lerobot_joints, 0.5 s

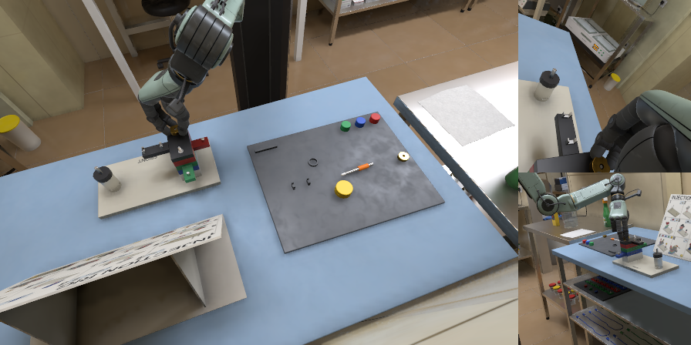R joints -9 18 86 -38 -113 98, 570 -48 135, 0 0 -100, -20 -98 0, 14, tips 19 39 149, 32 72 150, 8 72 149, -14 52 68. Torso joints 839. Base. Camera 936 246 600, -51 -14 -85, -20 98 -4
{"j1.pos": -8.8, "j2.pos": 17.9, "j3.pos": 86.0, "j4.pos": -38.0, "j5.pos": -113.2, "j6.pos": 98.1, "grip.pos": 12, "thumb_x.pos": 18.7, "thumb_y.pos": 38.5, "thumb_z.pos": 148.8, "index_x.pos": 31.9, "index_y.pos": 72.1, "index_z.pos": 150.5, "middle_x.pos": 7.7, "middle_y.pos": 71.7, "middle_z.pos": 149.3, "ring_x.pos": -13.7, "ring_y.pos": 51.9, "ring_z.pos": 67.6, "t1.pos": 839.2, "forward.pos": 0.0, "left.pos": 0.0, "turn_left.pos": 0.0}

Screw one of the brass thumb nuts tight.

{"j1.pos": -8.8, "j2.pos": 17.4, "j3.pos": 86.9, "j4.pos": -37.9, "j5.pos": -112.0, "j6.pos": 95.4, "grip.pos": 17, "thumb_x.pos": 18.5, "thumb_y.pos": 35.3, "thumb_z.pos": 149.0, "index_x.pos": 32.2, "index_y.pos": 74.8, "index_z.pos": 150.8, "middle_x.pos": 7.6, "middle_y.pos": 74.8, "middle_z.pos": 149.6, "ring_x.pos": -13.7, "ring_y.pos": 52.0, "ring_z.pos": 67.6, "t1.pos": 839.2, "forward.pos": 0.0, "left.pos": 0.0, "turn_left.pos": 0.0}
